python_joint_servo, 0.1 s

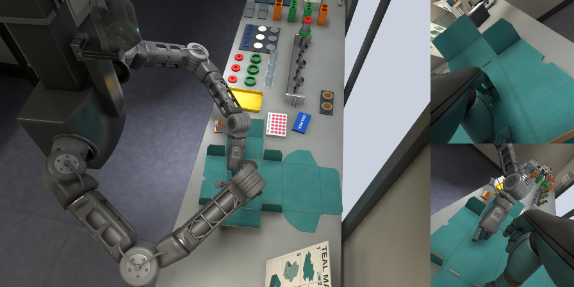R joints 62 39 -54 95 94 -82 -43, 525 -106 191, -1 -1 -100, -2 100 -1, 70, tips 16 -1 123, 19 100 124, 5 68 118, -10 40 66. L joints 57 38 -79 95 87 -52 -42, 478 45 -1, 0 0 -100, -3 100 0, 31, tips 15 -15 107, 16 -78 108, 6 -44 74, -10 -40 66. Torso joints 307. Base. Camera 530 -656 1178, -10 58 -81, 99 13 -2
right.servo_j([1.079, 0.673, -0.944, 1.652, 1.645, -1.424, -0.750])
right.gripper.move(0.070)
right.move_thumb(0.016, -0.001, 0.123)
right.move_index(0.019, 0.100, 0.124)
right.move_middle(0.005, 0.068, 0.118)
right.move_ring(-0.010, 0.040, 0.066)
left.servo_j([0.995, 0.655, -1.382, 1.651, 1.521, -0.911, -0.730])
left.gripper.move(0.031)
left.move_thumb(0.015, -0.015, 0.107)
left.move_index(0.016, -0.078, 0.108)
left.move_middle(0.006, -0.044, 0.074)
left.move_ring(-0.010, -0.040, 0.066)
torso.move(0.307)
base.move(0.000, 0.000, 0.000)

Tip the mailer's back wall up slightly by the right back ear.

right.servo_j([1.079, 0.676, -0.943, 1.656, 1.646, -1.425, -0.749])
right.gripper.move(0.096)
right.move_thumb(0.016, -0.012, 0.124)
right.move_index(0.024, 0.103, 0.125)
right.move_middle(0.007, 0.105, 0.126)
left.servo_j([0.980, 0.650, -1.388, 1.635, 1.526, -0.903, -0.750])
left.gripper.move(0.033)
left.move_thumb(0.013, -0.014, 0.108)
left.move_index(0.015, -0.081, 0.109)
left.move_ring(-0.009, -0.040, 0.065)
torso.move(0.306)
